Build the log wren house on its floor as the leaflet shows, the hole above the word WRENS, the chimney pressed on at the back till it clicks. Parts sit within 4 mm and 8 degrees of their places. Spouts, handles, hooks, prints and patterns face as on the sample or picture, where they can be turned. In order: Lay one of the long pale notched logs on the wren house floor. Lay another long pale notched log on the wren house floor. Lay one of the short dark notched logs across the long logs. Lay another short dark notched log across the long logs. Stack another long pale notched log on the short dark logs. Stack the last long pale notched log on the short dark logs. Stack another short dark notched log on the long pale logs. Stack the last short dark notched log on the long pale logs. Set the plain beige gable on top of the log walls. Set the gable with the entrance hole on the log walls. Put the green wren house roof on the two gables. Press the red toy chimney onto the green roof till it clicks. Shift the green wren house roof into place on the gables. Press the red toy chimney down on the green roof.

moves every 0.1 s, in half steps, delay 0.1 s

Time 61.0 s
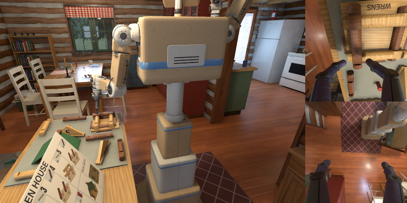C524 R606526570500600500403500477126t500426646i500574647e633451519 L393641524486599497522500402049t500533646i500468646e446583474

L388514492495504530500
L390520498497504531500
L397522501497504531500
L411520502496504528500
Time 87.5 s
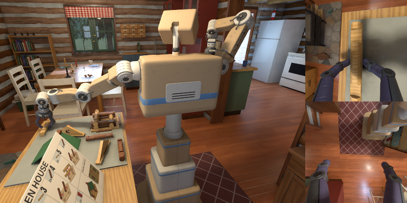C524 R606572570500600500403500477126t500426646i500574647e633496519 L315655493471594518592522533028t500523646i500478647e398591482

Lt500483493i500526488
Lt500477490i500533483
Li500531485
Lt500477490i500531485
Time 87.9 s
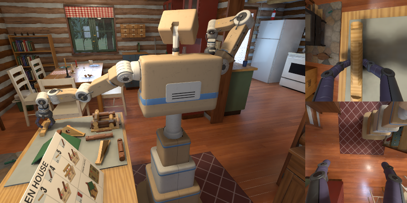C524 R605572570500600500403500477126t500426646i500574647e633496519 L315655493471594518592522533024t500522645i500481645e398591482

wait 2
R504500498 L501498498
R504492498e494486498 L501490498e500488500
R503480499e494472501 L501476498e500474500
R503468499e494460501 L504464498e500460500
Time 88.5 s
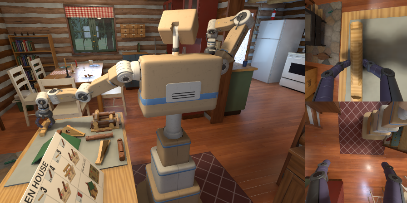C524 R606570570500600500403500477126t500426646i500574647e633494519 L315654493471594518592522533024t500522645i500481645e398589482

R504458498e493452500 L504454498e499454502
R504448498e491448496 L503446499e501454503
R502450497e491450496 L503446499e499454502
R502456497e492452497 L503454499e500454500
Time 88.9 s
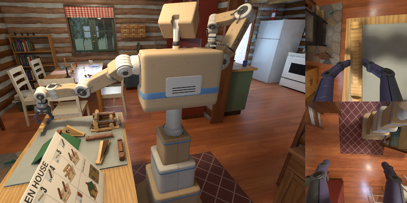C524 R606561570500600500403500477126t500426646i500574647e633487519 L315645493471594518592522533024t500522645i500481645e399583482

R502456497e493452500 L501454498e500452500
R503460499e494452501 L501456498e498452499
R503462499e494454501 L501456498e498452499
R504460498e494454498 L503456499e499454502
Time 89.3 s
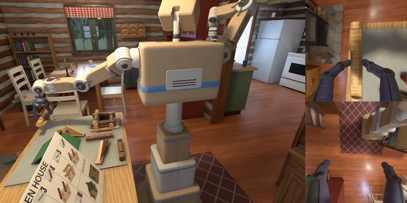C524 R606552570500600500403500477126t500426646i500574647e632477518 L315635493471594518592522533024t500522645i500481645e399574482

R504460498e496454500 L504458498e499456502
R504462498e496454500 L504460498e500454500
R504458498e494452501 L501456498e498452499
R502458497e494452501 L501456498e497452501
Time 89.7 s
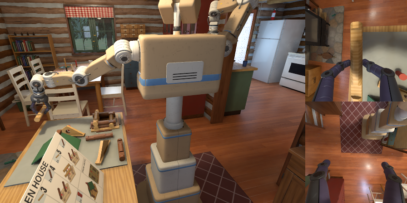C524 R606542570500600500403500477126t500426646i500574647e632466518 L315626493471594518592522533024t500522645i500481645e399562481

R502460497e493454500 L503458499e499454502
R504462498e494454501 L503458499e499454502
R504460498e494454501 L503458499e500456500
R504462498e494454501 L502458497e500454500
